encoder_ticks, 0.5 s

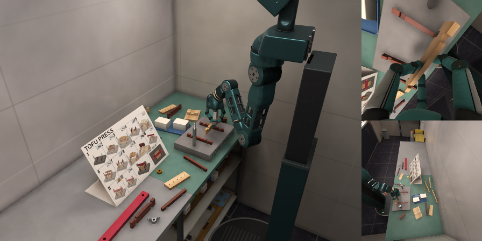R joints 36 0 140 20 -103 161, 342 -143 139, 2 -1 -100, -100 10 -3, 31, tips 0 -7 151, 28 16 152, -28 16 152. Torso joints 734. Base. Camera -165 1155 1001, 41 -75 -53, -88 -47 -1
2458,2052,3645,2275,880,3875,31,0,-7,151,28,16,152,-28,16,152,734,0,0,2048

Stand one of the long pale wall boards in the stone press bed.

2440,2000,3601,2262,960,3842,28,0,7,142,26,15,152,-26,15,152,734,0,0,2048
